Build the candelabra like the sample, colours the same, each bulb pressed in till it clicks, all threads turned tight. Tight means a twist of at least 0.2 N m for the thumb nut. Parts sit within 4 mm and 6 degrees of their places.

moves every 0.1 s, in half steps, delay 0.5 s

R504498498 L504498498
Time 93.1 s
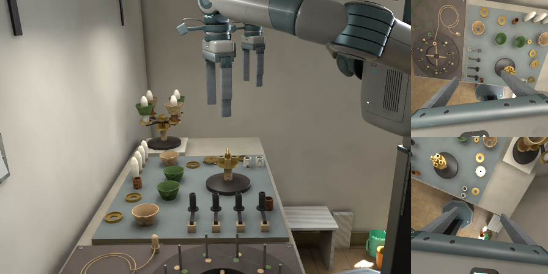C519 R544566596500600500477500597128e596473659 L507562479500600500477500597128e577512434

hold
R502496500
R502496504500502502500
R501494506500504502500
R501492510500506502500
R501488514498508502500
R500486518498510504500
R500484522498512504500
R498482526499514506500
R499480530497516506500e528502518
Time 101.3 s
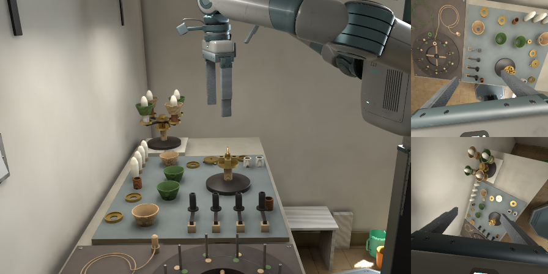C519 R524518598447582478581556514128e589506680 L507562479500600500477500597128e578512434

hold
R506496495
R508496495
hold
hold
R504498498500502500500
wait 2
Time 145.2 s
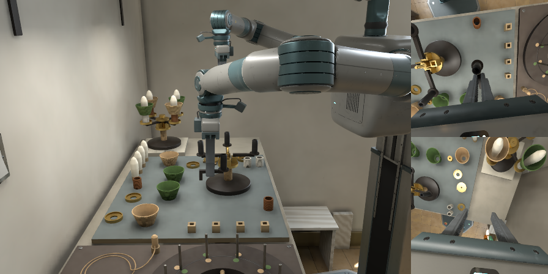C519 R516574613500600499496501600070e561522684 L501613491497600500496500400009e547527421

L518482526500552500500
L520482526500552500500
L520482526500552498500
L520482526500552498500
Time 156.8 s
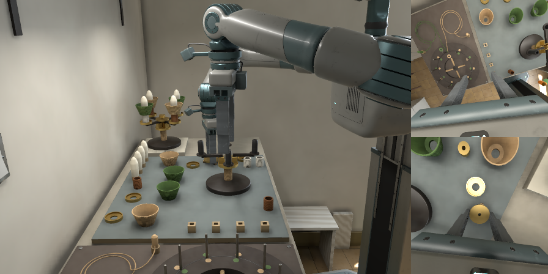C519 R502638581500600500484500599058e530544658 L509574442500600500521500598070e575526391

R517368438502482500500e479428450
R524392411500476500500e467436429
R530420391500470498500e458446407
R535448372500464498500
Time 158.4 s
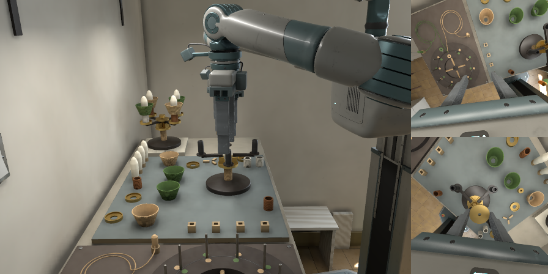C519 R515596531500600501440499580058e516519615 L510574442500600500521500598070e576526391

R502500502
hold
hold
hold
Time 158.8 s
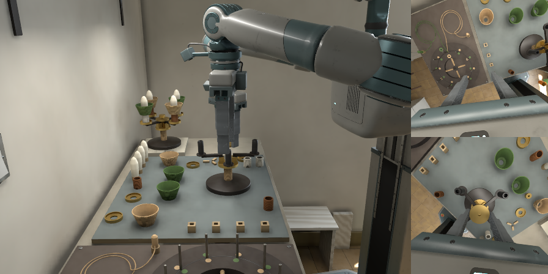C519 R516603527500600500437500578058e514523611 L510574442500600500521500598070e576525391

hold
R502498504
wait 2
R500498504
hold
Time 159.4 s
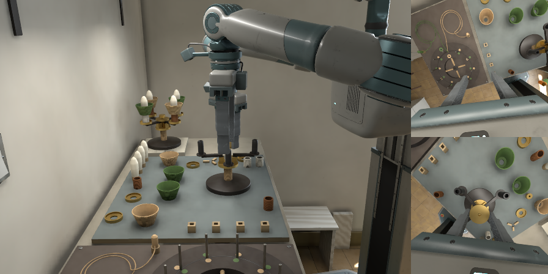C519 R516604527500600500437500578058e514524611 L510574442500600500521500598070e576525391

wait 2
R502500504
R502504504
R502506504
R502508504
R502506504
R502506502
R502504502
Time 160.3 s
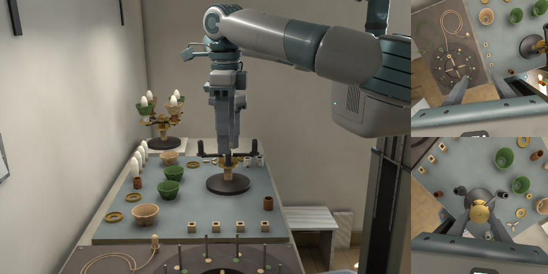C519 R515604527500600500437500578058e514524611 L510574442500600500521500598070e576525391

hold
hold
hold
R502512504
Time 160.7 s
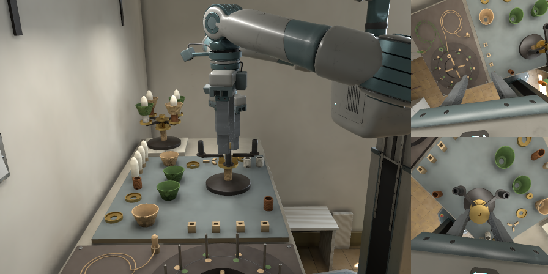C519 R515605528500600500437500578058e514525612 L510574442500600500521500598070e576525391

R502524504
R502530504
R500526502500500500515
hold
R502508502
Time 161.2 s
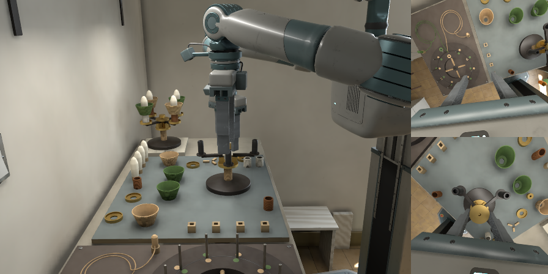C519 R515606528500600500437500578058e514525611 L510574442500600500521500598070e576525391

hold
R502496504
R500472504
R495446507500506500500
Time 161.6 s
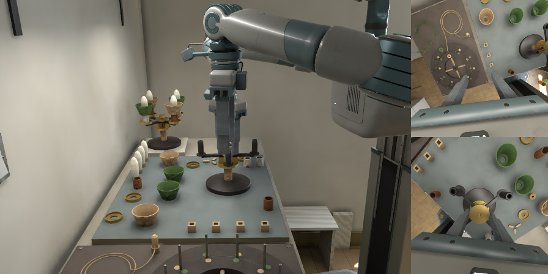C519 R515610528500600500437500578072e513528611 L510574442500600500521500598070e576525391

R481428516500518500500
R468424525500532500478
R457436534500542500500e515460531
R449454539500548500500e513472533
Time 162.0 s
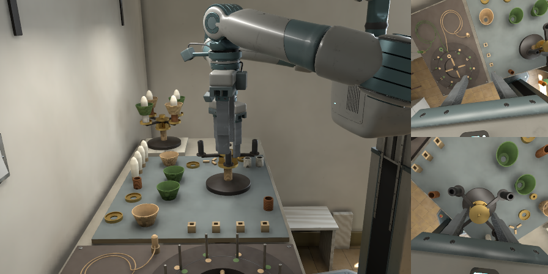C519 R515611528500600500437500578073e513528611 L510574442500600500521500598070e576525391

R445470541500550500500
R443482541500552502500
R443490541500552502500
R443496539500554502500
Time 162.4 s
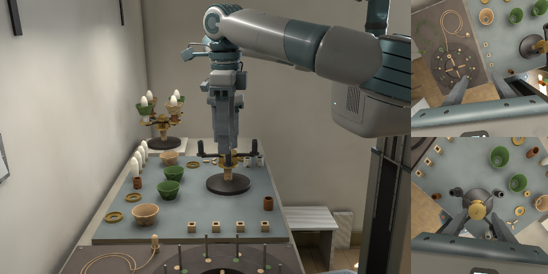C519 R513602529500600500443500582058e514523613 L510574442500600500521500598070e576525391

R443500539500554500500
R443502541500554500500
R443504541500552500500
R443504541500552502500e503502516
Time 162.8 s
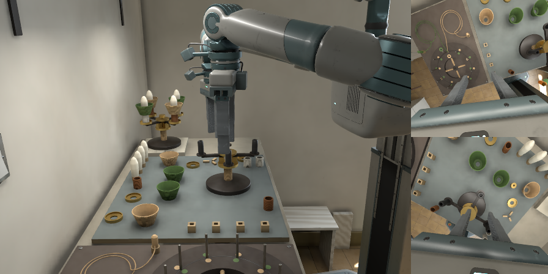C519 R504596535501600500467500594051e516520619 L510574442500600500521500598070e576525391

R443502541500552502500
R443502539500552502500
R445504539500552500500
R445508539500554500500
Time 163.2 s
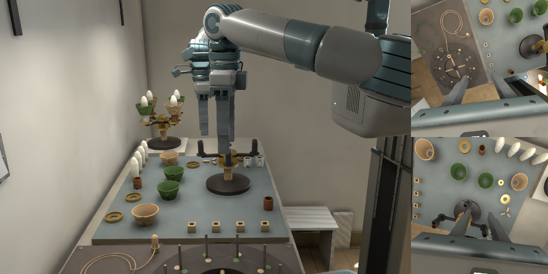C519 R495596541501600500495500600051e517520623 L510574442500600500521500598070e576525391

R443516541500554500500
R443526541500552502500
R443544541500552502500
R445564541500552502500
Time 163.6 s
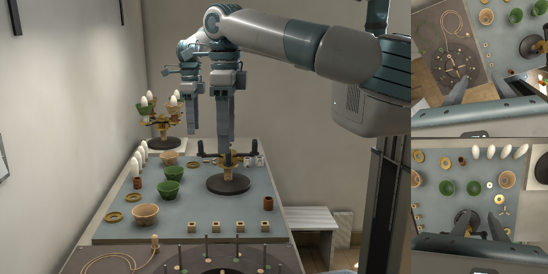C519 R486597547500600500524500597051e518520626 L510574442500600500521500598070e576525391

R451592537500548502500e490550497
R457616532500542502500e487560491
R468630523500530502500
R479628516500520502500
